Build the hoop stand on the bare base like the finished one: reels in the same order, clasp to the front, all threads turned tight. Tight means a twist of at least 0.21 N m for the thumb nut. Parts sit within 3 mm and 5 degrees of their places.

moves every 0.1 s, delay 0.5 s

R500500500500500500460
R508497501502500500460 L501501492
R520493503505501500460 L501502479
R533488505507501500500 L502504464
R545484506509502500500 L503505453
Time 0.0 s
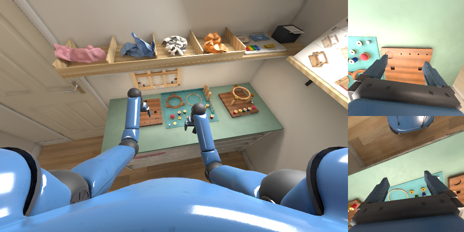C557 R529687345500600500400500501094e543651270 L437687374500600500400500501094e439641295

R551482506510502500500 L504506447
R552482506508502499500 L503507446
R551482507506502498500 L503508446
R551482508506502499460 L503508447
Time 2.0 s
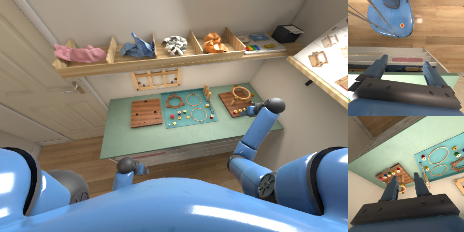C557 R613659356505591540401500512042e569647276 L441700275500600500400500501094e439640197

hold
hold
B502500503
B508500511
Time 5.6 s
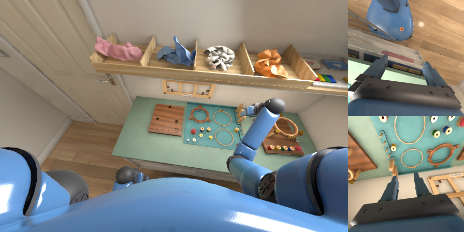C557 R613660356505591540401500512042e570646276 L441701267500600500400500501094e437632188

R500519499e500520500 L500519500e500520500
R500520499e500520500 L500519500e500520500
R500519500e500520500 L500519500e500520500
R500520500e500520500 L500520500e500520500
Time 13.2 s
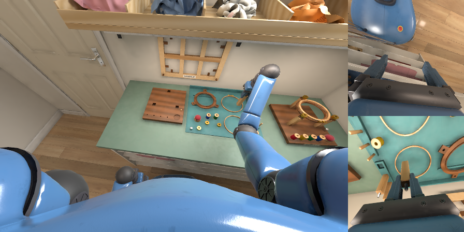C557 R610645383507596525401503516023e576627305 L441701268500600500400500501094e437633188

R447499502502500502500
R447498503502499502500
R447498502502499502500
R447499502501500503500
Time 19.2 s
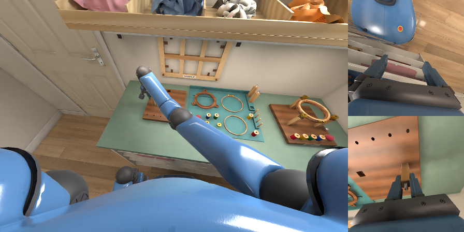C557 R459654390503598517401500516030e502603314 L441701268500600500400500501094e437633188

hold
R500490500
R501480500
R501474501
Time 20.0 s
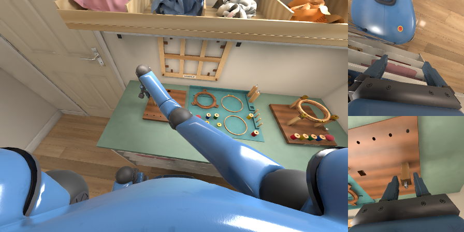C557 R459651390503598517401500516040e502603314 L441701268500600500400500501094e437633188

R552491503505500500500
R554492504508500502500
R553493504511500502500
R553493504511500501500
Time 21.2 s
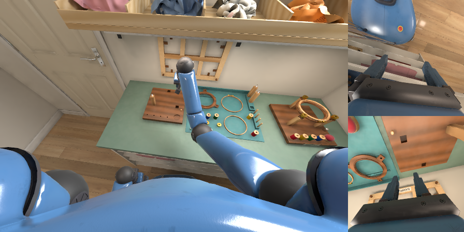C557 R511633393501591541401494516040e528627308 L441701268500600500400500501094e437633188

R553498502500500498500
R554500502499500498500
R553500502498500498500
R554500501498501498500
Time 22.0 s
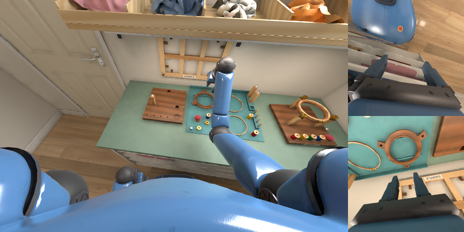C557 R559630394506589546401499515040e550631307 L441701268500600500400500501094e437633188

R553503502502500499500
R553504502503500499500
R553504502503500499500
R553503503503500499500
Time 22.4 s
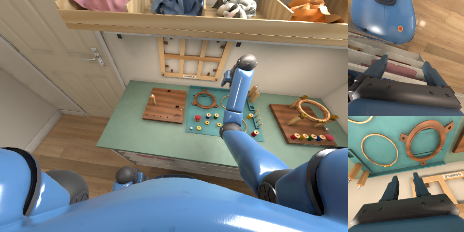C557 R583631394507591541401500516040e562627309 L441701268500600500400500501094e437633188

R552504503503500500500
R552504502503500500500
R549505501503501499500
R543505501503501499500
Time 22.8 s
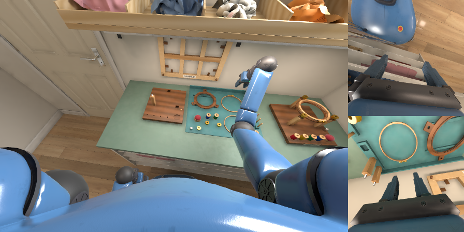C557 R607632395507590543401500515040e574624309 L441701268500600500400500501094e437633188

R534505502
R522505501502500499500
R511504501
hold
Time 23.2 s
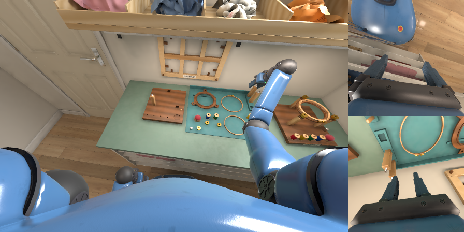C557 R630634396507588547401500515040e586619308 L441701268500600500400500501094e437633188

hold
hold
hold
hold
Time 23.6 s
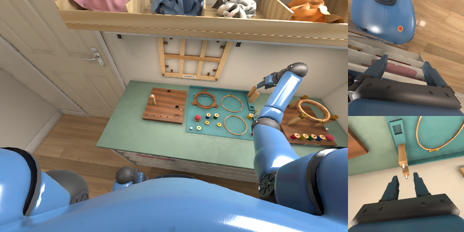C557 R643637396508587549401500516040e593614307 L441701268500600500400500501094e437633188

R499512499
R499524499
R499530500500499500500
R500528500
R500524499
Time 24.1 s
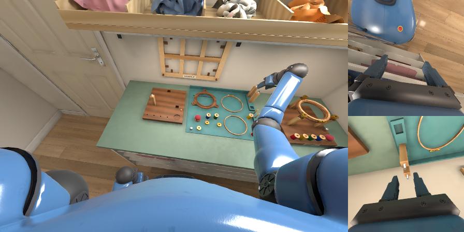C557 R643637396508586550401500516040e594614307 L441701268500600500400500501094e437633188

R500516500
R500507500
hold
hold
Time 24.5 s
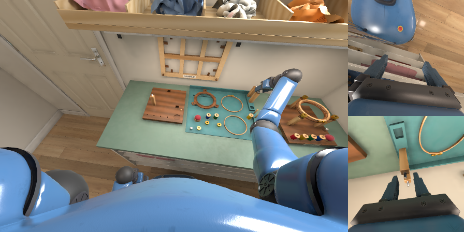C557 R643646396508587550401500515040e592617305 L441701268500600500400500501094e437633188

hold
R500500500
R500500500500500500472
hold
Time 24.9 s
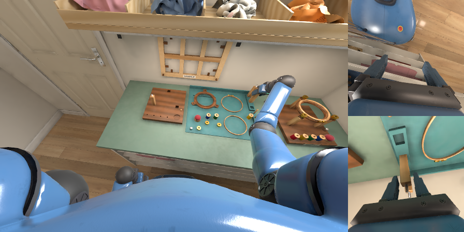C557 R643653396508587550401500515040e591618304 L441701268500600500400500501094e437633188

hold
hold
hold
hold
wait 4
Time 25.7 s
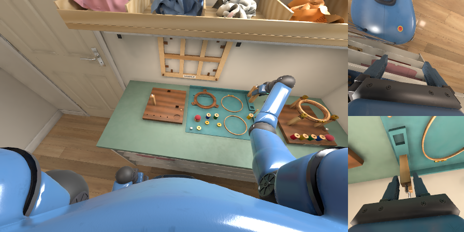C557 R643654396508587550401500515031e592619304 L441701268500600500400500501094e437633188

R500489500
R496480500
R481480503
R464487506
R453493508
R448496509
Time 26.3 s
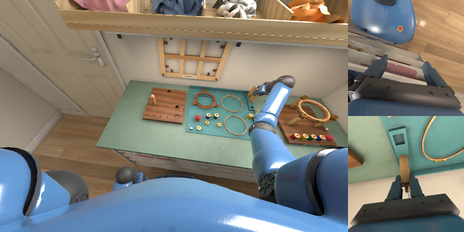C557 R643653396508587549401500515023e592618304 L441701268500600500400500501094e437633188

R447498509
R448499509
R448499509
R448499508
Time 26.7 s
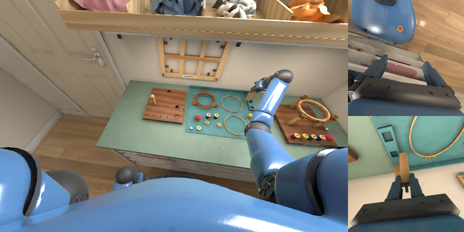C557 R632646398508586550401500515023e588620305 L441701268500600500400500501094e437633188

R448499508
R448500509
R448499509
R448499509
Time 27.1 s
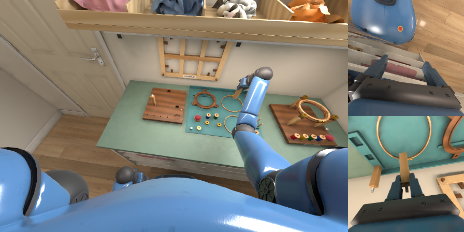C557 R609645402508586550401501515023e576626306 L441701268500600500400500501094e437633188

R447499509
R448499508
R448499508
R448499509
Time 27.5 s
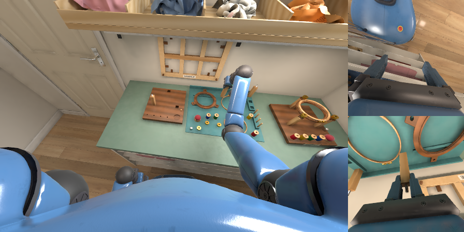C557 R586645406508587550401500515023e565629307 L441701268500600500400500501094e437633188

R448498509
R448499509500501501500
R448499509
R448499508500500500500
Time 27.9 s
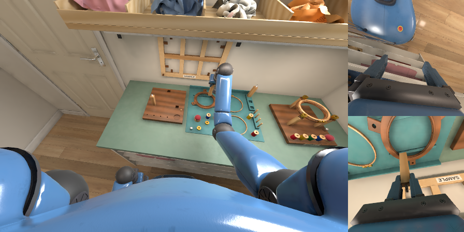C557 R563645410508587549401501515023e554629309 L441701268500600500400500501094e437633188

R447499508
R448498508
R448498509
R449499508
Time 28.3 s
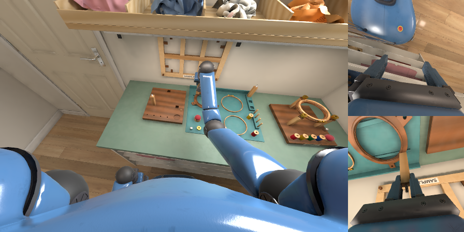C557 R540645415508587549401500516023e543626312 L441701268500600500400500501094e437633188

R450500508
R451500508
R458501507
R467502505
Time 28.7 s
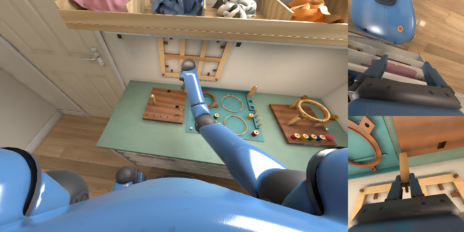C557 R517644419508587549401500516023e532619316 L441701268500600500400500501094e437633188

R479502503
R489502501
R497502501
hold
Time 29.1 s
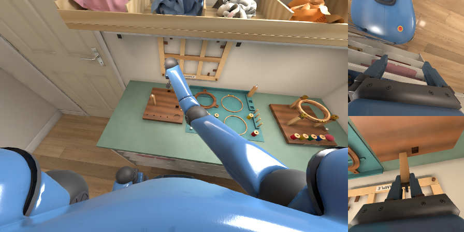C557 R495645423508587549401500516023e520608320 L441701268500600500400500501094e437633188

hold
hold
hold
R500501499
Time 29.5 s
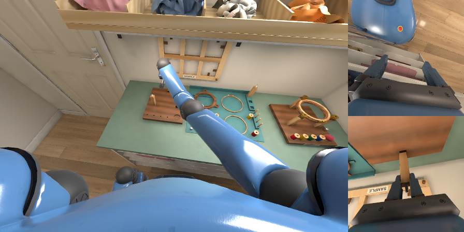C557 R487646424508587549401500516023e514600322 L441701268500600500400500501094e437633188

R500503499
R500504499
R500504500
R499504500
R500504500
R500504500
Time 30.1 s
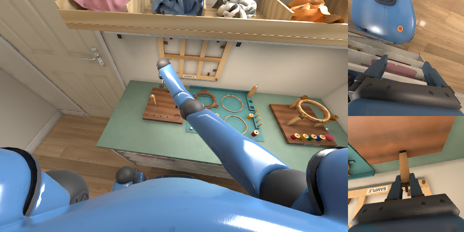C557 R487646424508587549401500516023e514600322 L441701268500600500400500501094e437633188

R500505499
R500505500
R500505500
R500504500
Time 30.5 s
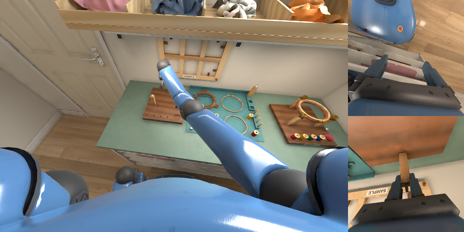C557 R487648424508587549401500516023e514600322 L441701268500600500400500501094e437633188

R500504499
R500504499
R500505500
R500504500
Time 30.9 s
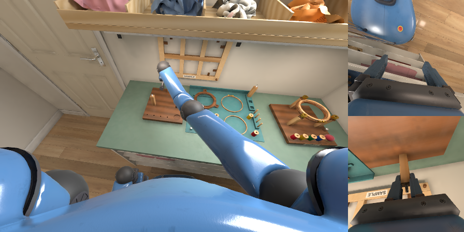C557 R487651424508587549401500516023e514600322 L441701268500600500400500501094e437633188

hold
hold
R500502500499500500517 L500500500
hold
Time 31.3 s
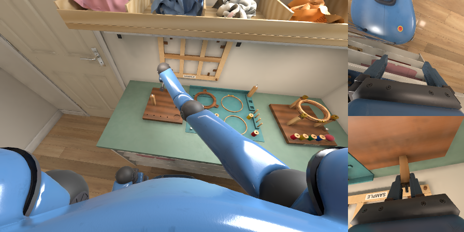C557 R487653424508587550401500516023e514601322 L441701268500600500400500501094e437633188

hold
hold
hold
hold
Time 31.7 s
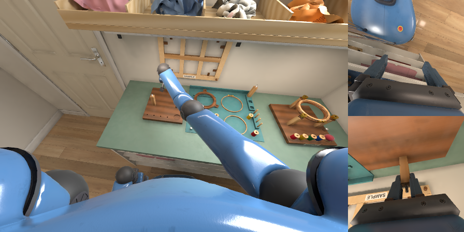C557 R487653424508586550401500516023e514600322 L441701268500600500400500501094e437633189

hold
hold
hold
hold
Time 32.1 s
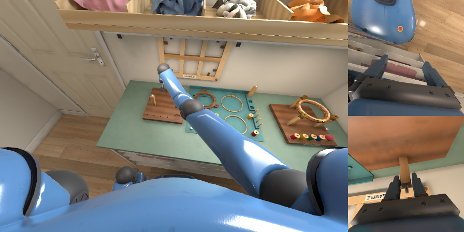C557 R486654424508587549401500516040e514600322 L441701268500600500400500501094e437633188

hold
hold
R500498500
R500489500
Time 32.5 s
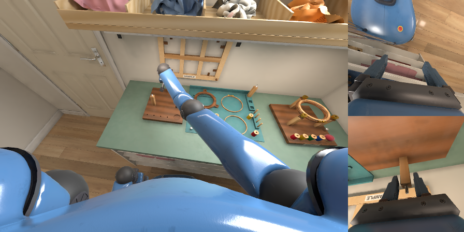C557 R487654424508587549401500516040e514600322 L441701268500600500400500501094e437633188

R500479500
R500474499
R503472499
R515475499
R530480498
R544486497
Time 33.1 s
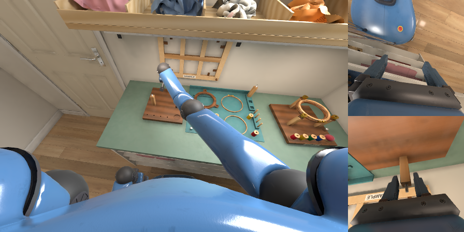C557 R487652424508587549401500516040e514600322 L441701268500600500400500501094e437633188

R551489496
R554490496
R553491496
R553492496
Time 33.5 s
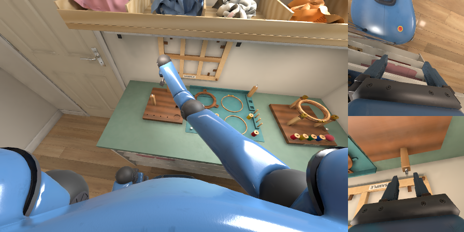C557 R489640424508587549401500516040e516601322 L442701268500600500400500501094e437633188

R553493496
R554494497
R554495496
R554495496
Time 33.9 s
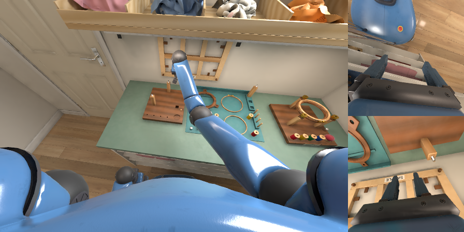C557 R510635422508587549401500516040e526611321 L441701268500600500400500501094e437633188

R554496496
R554497496
R553498496
R554498496
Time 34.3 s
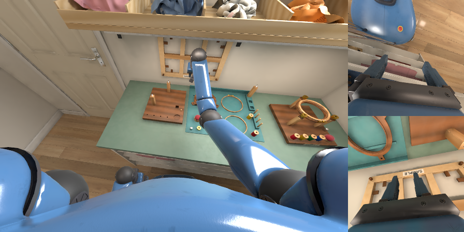C557 R534632420508587549401500516040e539616320 L441701268500600500400500501094e437633188

R554499496
R554500496
R553501496
R554501495
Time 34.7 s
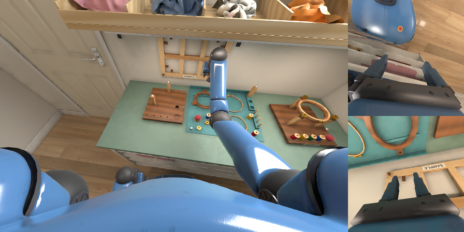C557 R558630418508587549401500516040e551618319 L441701268500600500400500501094e437633188

R554502495
R554503496
R553504496
R553505495
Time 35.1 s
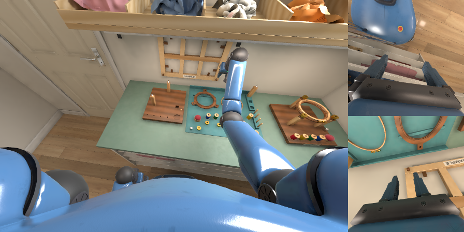C557 R582630416508587549401500516040e563617318 L441701268500600500400500501094e437633188

R553505496
R552506496
R549506496
R543506496
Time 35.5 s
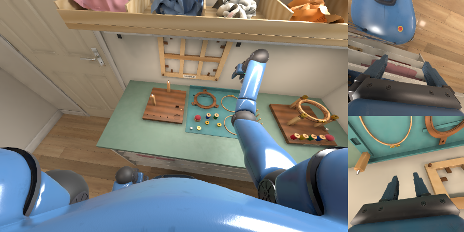C557 R606631414508587549401500516040e575613317 L441701268500600500400500501094e437633188

R535506497
R522505498
R511503499
hold
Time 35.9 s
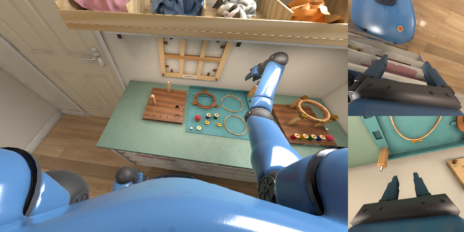C557 R629634411508587549401500516040e587606316 L441701268500600500400500501094e437633188

R500500500
R500500500501500500500
R500500500
hold
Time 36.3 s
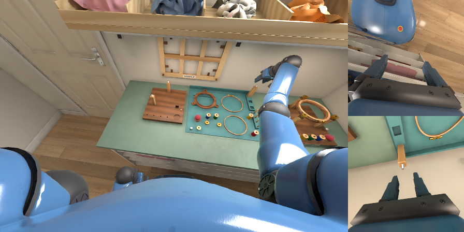C557 R644636410508587549401500516040e595598316 L441701268500600500400500501094e437633188

hold
R500512501
R500524502500501500500
R500530501
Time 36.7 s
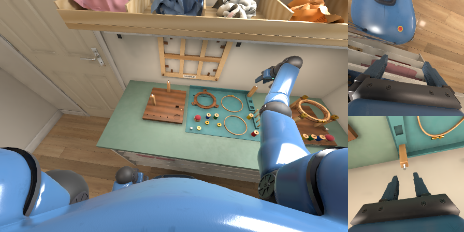C557 R645637410508587549401500516040e596597316 L441701268500600500400500501094e437633188

R501529500
R501523499
R500515499
R500508500
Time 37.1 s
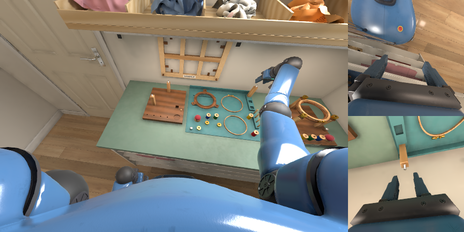C557 R645639410508586550401500516040e596598316 L441701268500600500400500501094e437633188

hold
hold
hold
R500500500500500500472
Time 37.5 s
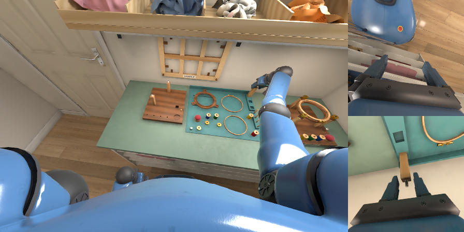C557 R645651410508587549401500516040e595599315 L441701267500600500400500501094e437633188

hold
hold
hold
hold
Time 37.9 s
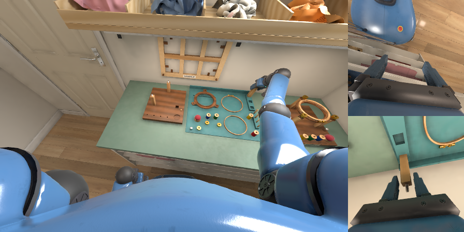C557 R646653410508586550401500516040e596598315 L441701268500600500400500501094e437633188

hold
hold
hold
R499489499
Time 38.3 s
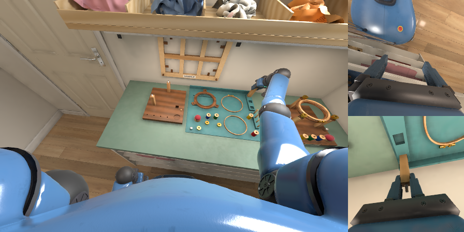C557 R646653410508586550401500516024e596598315 L441701268500600500400500501094e437633188

R497480499
R483481497
R467487493
R456493491
R450496491
R447498490
R447499490
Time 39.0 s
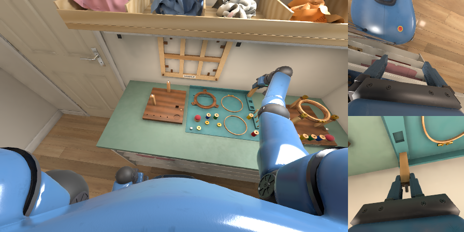C557 R645649410508586550401500517023e595600315 L441701267500600500400500501094e437633188

R447500490
R448500490
R447500490
R447499490
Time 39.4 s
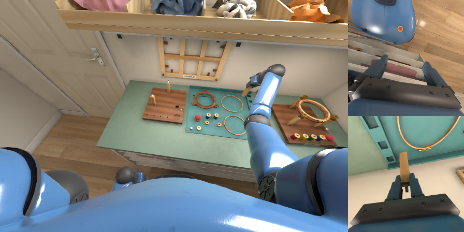C557 R628645407508586550401500517023e585616311 L441701268500600500400500501094e437633188

R447499490
R448500490
R448500490
R448500490
